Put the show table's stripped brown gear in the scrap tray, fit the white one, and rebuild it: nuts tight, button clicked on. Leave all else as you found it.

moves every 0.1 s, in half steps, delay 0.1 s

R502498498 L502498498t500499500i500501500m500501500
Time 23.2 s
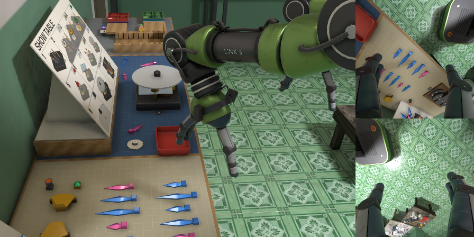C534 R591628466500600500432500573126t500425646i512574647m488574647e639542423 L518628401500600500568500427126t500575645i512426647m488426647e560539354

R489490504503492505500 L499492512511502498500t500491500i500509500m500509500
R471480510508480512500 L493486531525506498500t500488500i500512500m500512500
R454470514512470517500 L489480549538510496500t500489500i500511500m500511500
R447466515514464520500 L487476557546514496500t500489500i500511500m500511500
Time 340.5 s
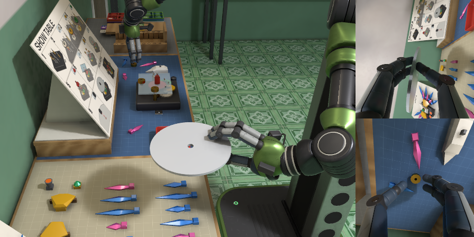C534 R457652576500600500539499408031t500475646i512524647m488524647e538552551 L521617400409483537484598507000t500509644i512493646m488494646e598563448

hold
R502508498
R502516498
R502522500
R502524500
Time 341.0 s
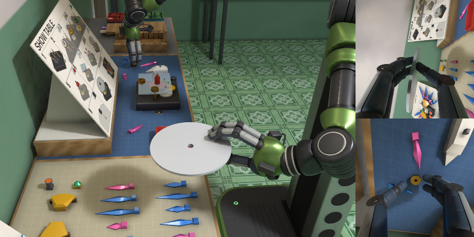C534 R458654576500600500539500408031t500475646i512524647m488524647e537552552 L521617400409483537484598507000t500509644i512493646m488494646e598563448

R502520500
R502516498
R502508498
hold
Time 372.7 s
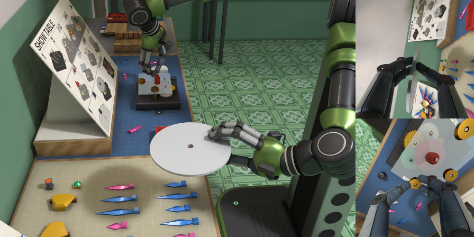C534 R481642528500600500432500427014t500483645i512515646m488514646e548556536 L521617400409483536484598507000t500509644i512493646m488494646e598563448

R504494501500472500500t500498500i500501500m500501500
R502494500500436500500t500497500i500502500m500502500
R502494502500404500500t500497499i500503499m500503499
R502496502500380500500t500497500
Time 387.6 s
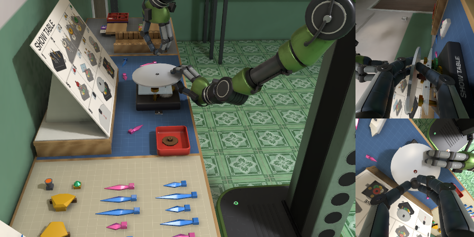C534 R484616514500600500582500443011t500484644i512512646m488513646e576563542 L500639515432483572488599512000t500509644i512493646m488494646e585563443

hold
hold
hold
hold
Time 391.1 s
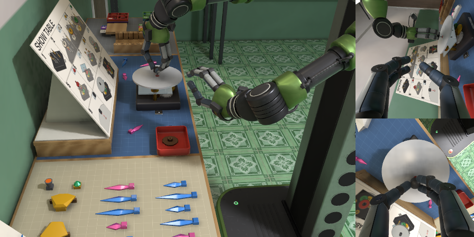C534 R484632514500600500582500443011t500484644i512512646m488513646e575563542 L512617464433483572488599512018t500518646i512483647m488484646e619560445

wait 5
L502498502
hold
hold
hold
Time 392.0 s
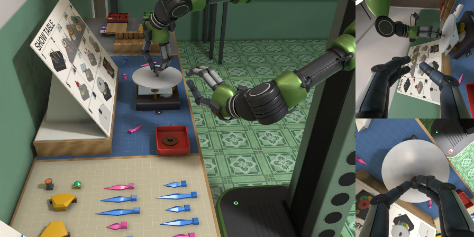C534 R484632513500600500582500443011t500484644i512512646m488513646e575563542 L511615463433482572488598513018t500518646i512483647m488484646e618560445

R504508501
R504516501
R504516501
hold
R504504501
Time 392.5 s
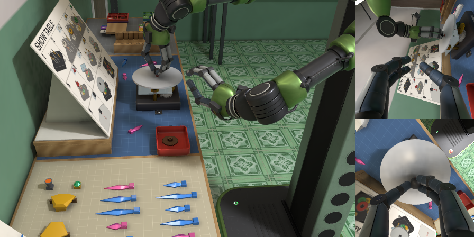C534 R484633513500600500582500443011t500484644i512512646m488512646e575563542 L511615463433482572488598513018t500518646i512483647m488484646e618560445

hold
hold
hold
R502502500t500525488i500478489m500477488 L502498500
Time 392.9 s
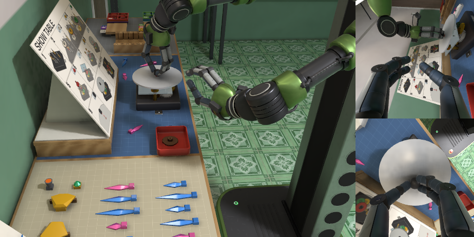C534 R485634513500600500582500443011t500484644i512512646m488512646e575563542 L511615463433482572488598513018t500518646i512483647m488484646e618560445

R502506500t500527487i500476488m500475487
R502510500t500527486i500476487
R502512500m500475487
R502512500
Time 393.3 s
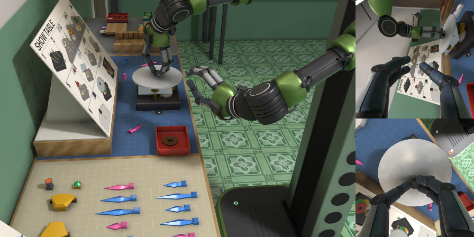C534 R485635513500600500582500443010t500484644i512511645m488512646e575563542 L511615463433482572488598513018t500518646i512483647m488484646e618560445

R502514500
R502514500t500527486i500477488
hold
hold
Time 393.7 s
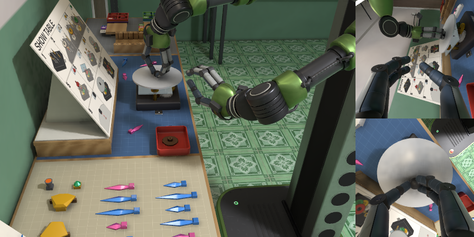C534 R485636513500600500582500443010t500484644i512511645m488512645e575563542 L511615463433482572488598513018t500518646i512483647m488484646e618560445

hold
R502508502
R502504502
R502500502
R502496500
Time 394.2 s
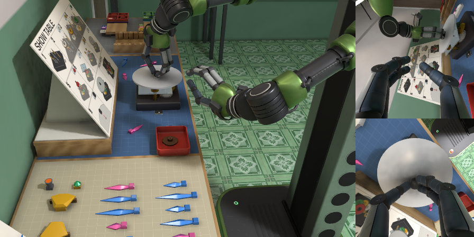C534 R485636513500600500582500443010t500484644i512511645m488512645e575563542 L511615463433482572488598513018t500518646i512483647m488484646e618560445

R502492500
R502490500
R502490500
hold
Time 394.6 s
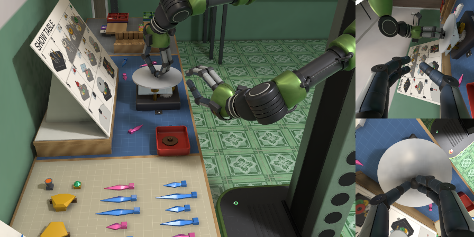C534 R485635513501600500582499443010t500484644i512511645m488512645e575563542 L511615463433482572488598513018t500518646i512483647m488484646e618560445

hold
R502494500
R502498500t500521490i500482492m500481491
R502500500t500508498i500494498m500493498
Rt500499500i500501500m500501500
Rt500498500i500502500m500502500
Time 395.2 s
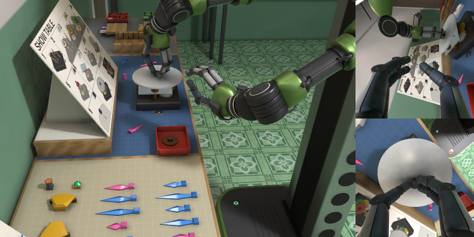C534 R485635513500600500582500443012t500483645i512512646m488513646e575563542 L511615463433482572488598513018t500518646i512483647m488484646e618560445

Rt500497499i500503499m500503499
Rt500497500i500503500m500504500
Rt500494500i500509500m500508500
Rt500496501i500510501m500508501
Ri500507501m500505501
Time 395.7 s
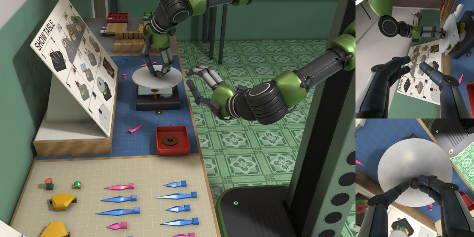C534 R485635513500600500582500443021t500479644i512517646m488518646e575563542 L511615463433482572488598513018t500518646i512483647m488484646e618560445

Ri500502501
R502498500t500496500i500504500m500505500
R502492500m500504500
R502484500
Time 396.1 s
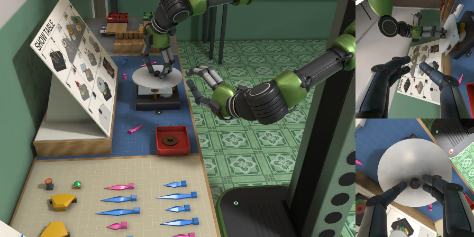C534 R485635513500600500582500443033t500474645i512525647m488525647e575563542 L511615463433482572488598513018t500518646i512483647m488484646e618560445

R502464500
R504446501
R504432501
R502428500
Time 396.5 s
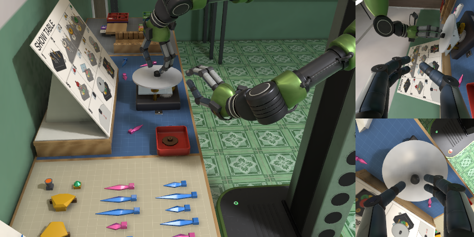C534 R485629513500600500582500443037t500472645i512527646m488526647e576563542 L511615463433482572488598513018t500518646i512483647m488484646e618560445

R502428500
R500428500
R502438500
R502452500
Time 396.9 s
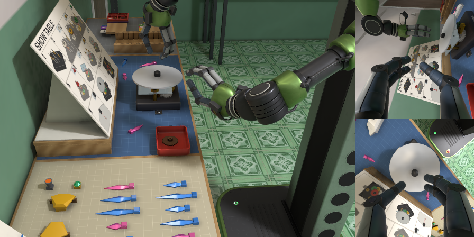C534 R485617513500600500582500443037t500472645i512527646m488527647e576564542 L511615463433482572488598513018t500518646i512483647m488484646e618560445

R502470500
hold
hold
hold
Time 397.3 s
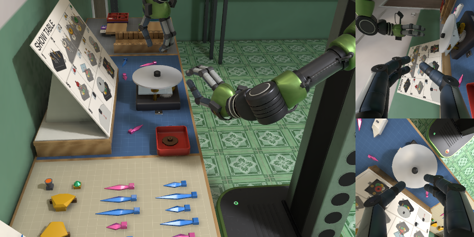C534 R485612513500600500582500443037t500472645i512527646m488527647e576563542 L511615463433482572488598513018t500518646i512483647m488484646e618560445

hold
hold
hold
hold
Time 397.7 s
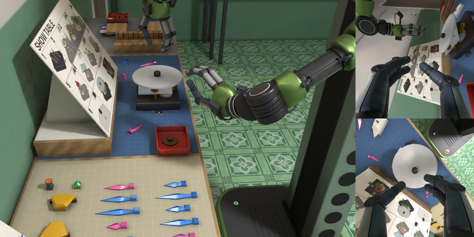C534 R485612513500600500582500443037t500472645i512527646m488527647e576563542 L511615463433482572488598513018t500518646i512483647m488484646e618560445

hold
hold
hold
hold
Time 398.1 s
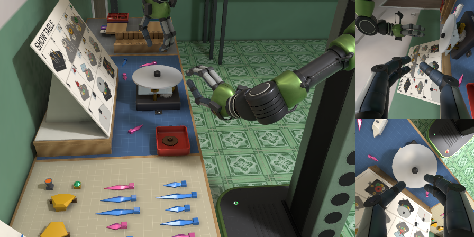C534 R485612513500600500582500443037t500472645i512527646m488527647e576563542 L511615463433482572488598513018t500518646i512483647m488484646e618560445

done
